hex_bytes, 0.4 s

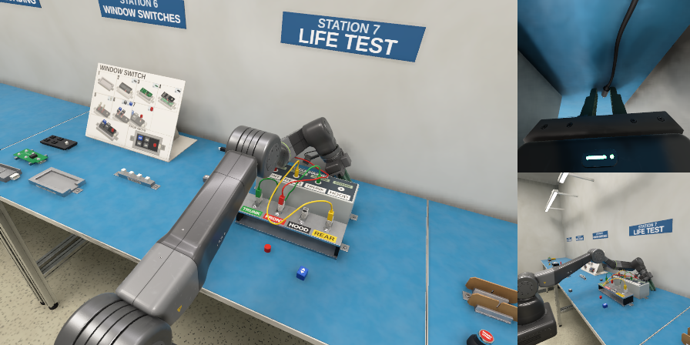R 333 632 841, 56 81 -18, 31 0 95, 23. Base. Camera 1498, 2 57 82, 100 -4 0

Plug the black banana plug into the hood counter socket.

8037F87FC800800800FE3800800800
